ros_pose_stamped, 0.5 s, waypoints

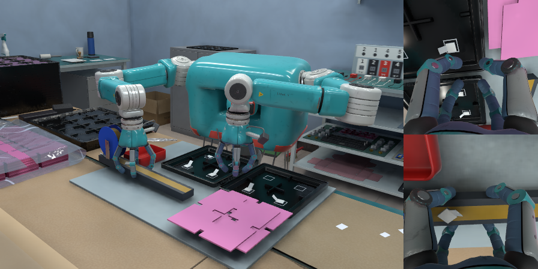R 536 -125 787, 0 3 -100, 82 58 2, 58, tips 0 -36 122, 37 0 123, 0 35 122, -35 0 123. L 468 163 834, -1 0 -100, 89 46 -1, 36, tips 0 25 123, 25 0 123, 0 -25 123, -24 0 123. Base. Camera 1293 535 1219, -82 -48 -31, -51 86 2
right_pose: {position: {x: 0.5364, y: -0.1247, z: 0.7867}, orientation: {x: -0.460, y: -0.888, z: -0.013, w: 0.008}}
right_gripper: {position: 0.0579}
right_thumb: {thumb_x: 0.0000, thumb_y: -0.0364, thumb_z: 0.1225}
right_index: {index_x: 0.0367, index_y: 0.0000, index_z: 0.1226}
right_middle: {middle_x: 0.0000, middle_y: 0.0349, middle_z: 0.1224}
right_ring: {ring_x: -0.0350, ring_y: 0.0000, ring_z: 0.1225}
left_pose: {position: {x: 0.4679, y: 0.1633, z: 0.8337}, orientation: {x: -0.519, y: -0.855, z: 0.002, w: 0.003}}
left_gripper: {position: 0.0362}
left_thumb: {thumb_x: 0.0000, thumb_y: 0.0249, thumb_z: 0.1229}
left_index: {index_x: 0.0250, index_y: 0.0000, index_z: 0.1234}
left_middle: {middle_x: 0.0000, middle_y: -0.0248, middle_z: 0.1228}
left_ring: {ring_x: -0.0244, ring_y: 0.0000, ring_z: 0.1233}
base: {forward: 0.0000, left: 0.0000, turn_left: 0.000}

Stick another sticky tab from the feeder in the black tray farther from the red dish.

right_pose: {position: {x: 0.5411, y: -0.1305, z: 0.8580}, orientation: {x: -0.453, y: -0.882, z: 0.124, w: -0.039}}
right_gripper: {position: 0.0434}
right_thumb: {thumb_x: 0.0000, thumb_y: -0.0075, thumb_z: 0.1105}
right_index: {index_x: -0.0037, index_y: 0.0000, index_z: 0.1019}
right_middle: {middle_x: 0.0000, middle_y: -0.0040, middle_z: 0.1021}
right_ring: {ring_x: 0.0039, ring_y: 0.0000, ring_z: 0.1021}
left_pose: {position: {x: 0.4669, y: 0.1639, z: 0.8339}, orientation: {x: -0.519, y: -0.855, z: 0.002, w: 0.002}}
left_gripper: {position: 0.0364}
left_thumb: {thumb_x: 0.0000, thumb_y: 0.0255, thumb_z: 0.1229}
left_index: {index_x: 0.0256, index_y: 0.0000, index_z: 0.1235}
left_middle: {middle_x: 0.0000, middle_y: -0.0249, middle_z: 0.1227}
left_ring: {ring_x: -0.0250, ring_y: 0.0000, ring_z: 0.1233}
